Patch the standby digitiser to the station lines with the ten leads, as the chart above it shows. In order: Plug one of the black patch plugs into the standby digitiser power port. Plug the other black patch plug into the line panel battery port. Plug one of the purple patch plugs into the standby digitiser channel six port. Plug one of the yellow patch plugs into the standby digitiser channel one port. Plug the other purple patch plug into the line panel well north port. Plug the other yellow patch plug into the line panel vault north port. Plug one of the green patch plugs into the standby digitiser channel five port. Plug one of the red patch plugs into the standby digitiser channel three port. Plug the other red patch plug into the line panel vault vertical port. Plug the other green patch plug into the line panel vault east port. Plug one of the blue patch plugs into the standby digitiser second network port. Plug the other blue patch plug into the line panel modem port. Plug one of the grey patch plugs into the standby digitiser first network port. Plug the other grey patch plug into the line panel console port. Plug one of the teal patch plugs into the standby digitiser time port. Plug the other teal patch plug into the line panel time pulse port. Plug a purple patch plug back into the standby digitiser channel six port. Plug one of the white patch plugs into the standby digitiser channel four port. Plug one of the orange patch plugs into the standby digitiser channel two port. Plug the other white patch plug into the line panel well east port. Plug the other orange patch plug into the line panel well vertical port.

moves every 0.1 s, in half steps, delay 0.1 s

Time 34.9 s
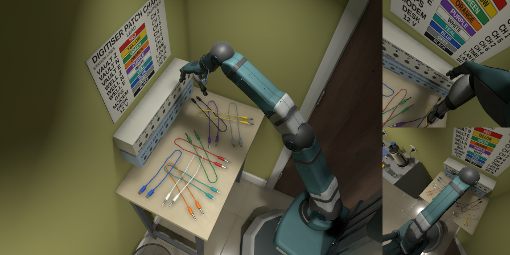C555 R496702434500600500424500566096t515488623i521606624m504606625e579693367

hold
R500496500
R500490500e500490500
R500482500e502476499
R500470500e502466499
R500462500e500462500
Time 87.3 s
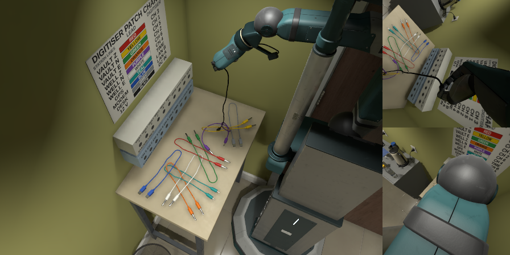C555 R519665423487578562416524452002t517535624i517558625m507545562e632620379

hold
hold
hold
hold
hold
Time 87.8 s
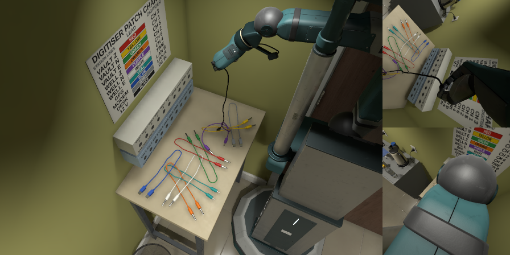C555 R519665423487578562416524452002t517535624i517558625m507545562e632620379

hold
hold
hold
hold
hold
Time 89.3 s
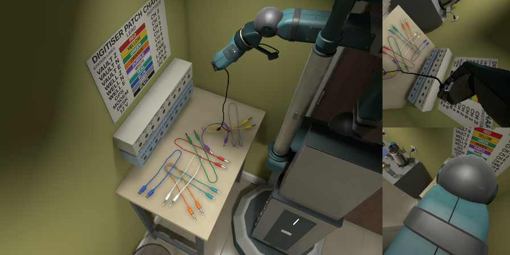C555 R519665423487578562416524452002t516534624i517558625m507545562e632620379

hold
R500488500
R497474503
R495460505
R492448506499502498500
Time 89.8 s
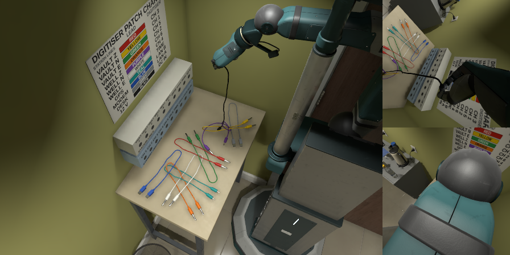C555 R519661424487578562415524452002t516534624i517558625m507545562e631620380

R492442508
R491440510500502500500
R492442508
R494458507t502516495i502483493
R497480503t502519493i502480491
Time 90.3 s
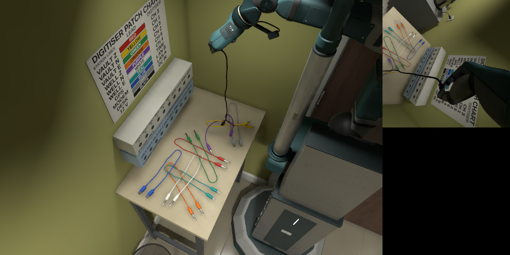C555 R517647425488578561415524453002t516534624i517558625m507545562e627619381

R499496502t503522492i503477490
Rt503525490i505475488
Rt503528488i506473486
Rt503529487i506471485
hold
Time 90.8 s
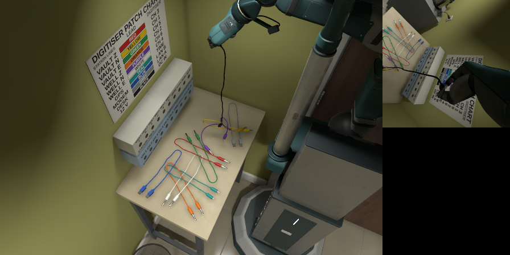C555 R516644426488578561415524453001t517535624i516557625m507545562e625619382

hold
hold
hold
hold
hold
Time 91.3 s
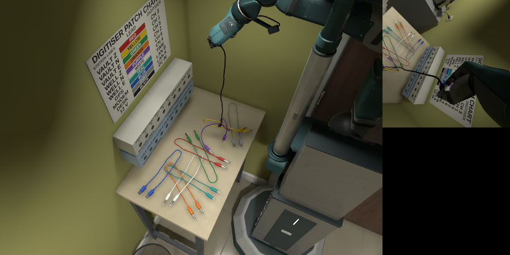C555 R516644426488578561415524453001t517535624i516557625m507545562e625619382

hold
hold
hold
hold
hold
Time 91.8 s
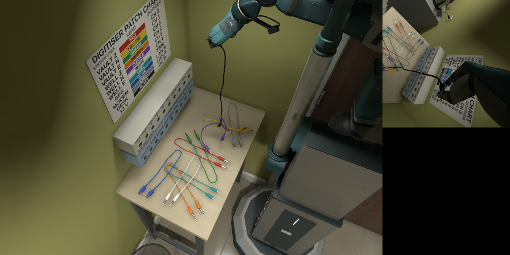C555 R516644426488578561415524453001t517535624i516557625m507545562e625619382

hold
hold
Rt502529487
hold
hold
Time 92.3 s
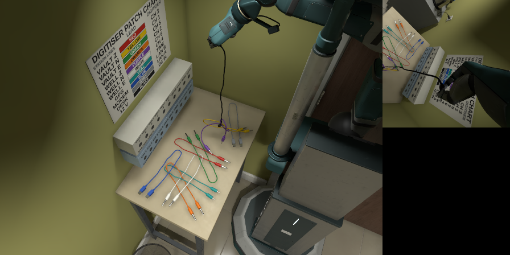C555 R516644426488578561415524453001t517535624i516557625m507545562e625619382

hold
hold
hold
hold
hold
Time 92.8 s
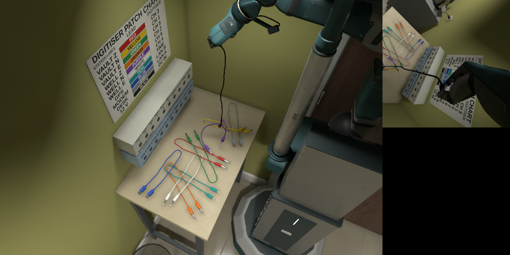C555 R516644426488578561415524453001t517535624i516557625m507545562e625619382

hold
hold
hold
hold
Rt501529487
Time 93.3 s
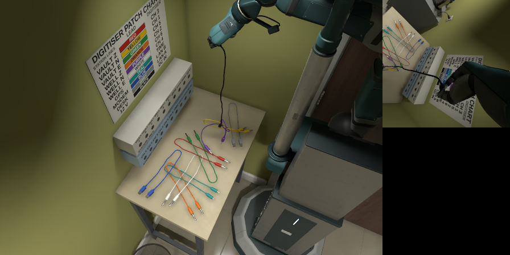C555 R516644426488578561415524453001t517535624i516557625m507545562e625619382

hold
hold
hold
hold
hold
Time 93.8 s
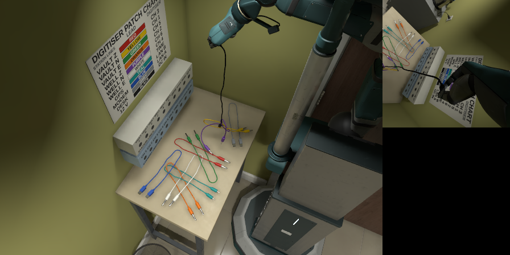C555 R516644426488578561415524453001t516535624i516557625m507545562e625619382

hold
hold
hold
hold
hold
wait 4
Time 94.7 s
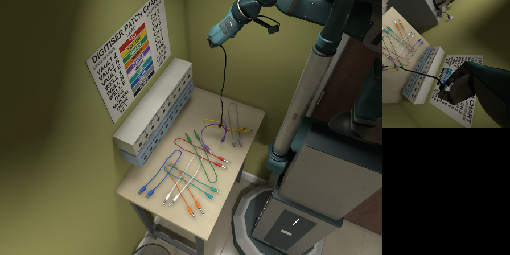C555 R516644426488578561415524453001t515535624i516557625m507545562e625619382

hold
hold
hold
hold
hold
hold
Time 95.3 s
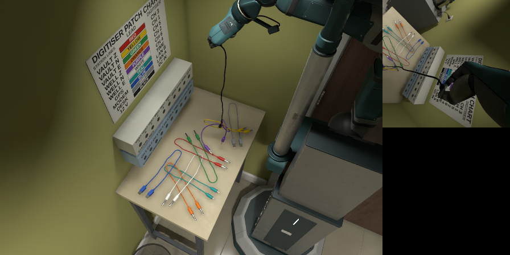C555 R516644426488578561415524453001t515535624i516557625m507545562e625619382

hold
hold
hold
hold
hold
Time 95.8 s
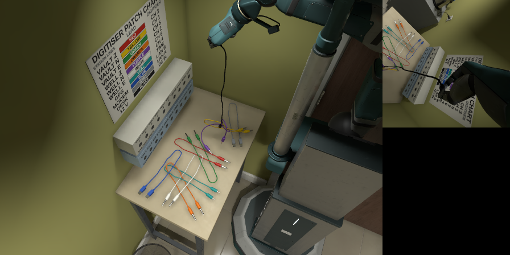C555 R516644426488578561415524453001t515535624i516557625m507545562e625619382

hold
hold
hold
hold
hold
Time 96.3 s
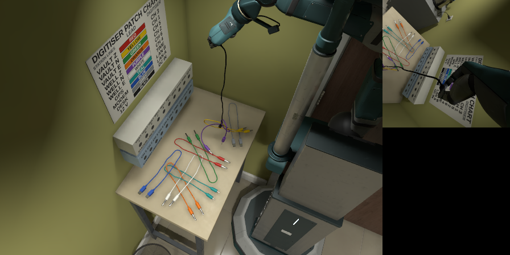C555 R516644426488578561415524453001t515535624i516557625m507545562e625619382

hold
hold
hold
hold
hold
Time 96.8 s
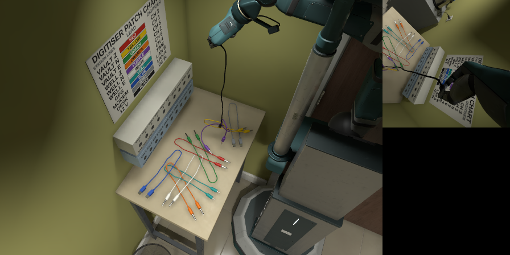C555 R516644426488578561415524453001t514535624i516557625m507545562e625619382

hold
hold
hold
hold
hold
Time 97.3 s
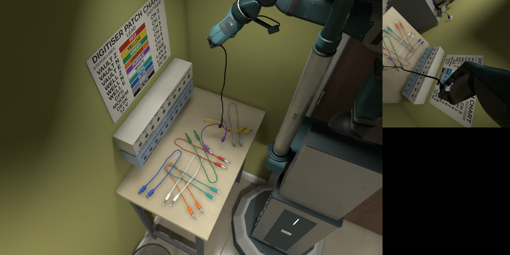C555 R516644426488578561415524453001t514535624i516557625m507545562e625619382

hold
Rt505529487
hold
hold
hold
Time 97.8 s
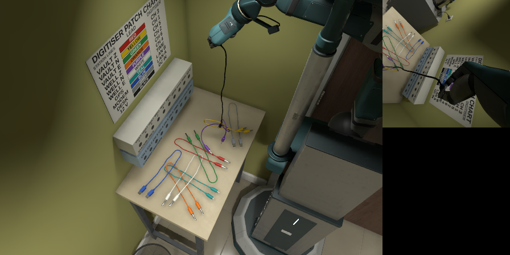C555 R516644426488578561415524453001t515535624i516557625m507545562e625619382

hold
hold
hold
hold
hold
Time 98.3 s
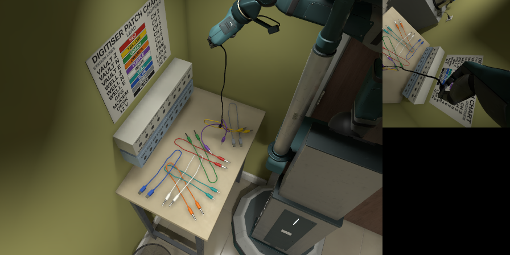C555 R516644426488578561415524453001t515535624i516557625m507545562e625619382

hold
hold
hold
hold
hold
